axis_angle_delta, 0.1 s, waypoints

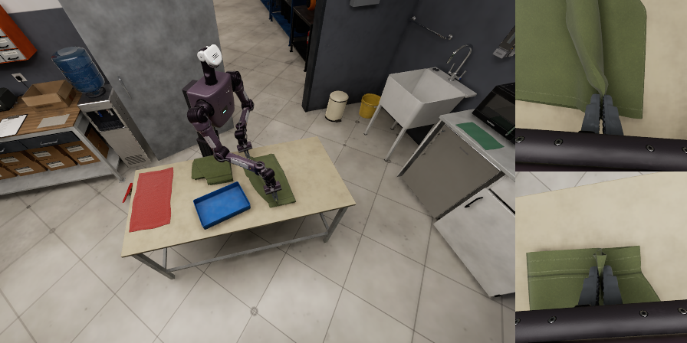R 619 -314 46, 34 -18 -92, -78 -61 -17, 5. L 285 -47 57, 30 -12 -95, -78 -61 -17, 4. Base. Camera 860 -1035 1329, -28 55 -79, 91 40 -4

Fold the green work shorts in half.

right position: -0.2 -0.1 -0.6; rotation: 0.68 -0.50 -0.54 1.9; gripper: 0.4
left position: -0.3 -0.2 -1.3; rotation: 0.88 -0.23 -0.43 2.2; gripper: 0.0
base: 0.0 0.0 0.0
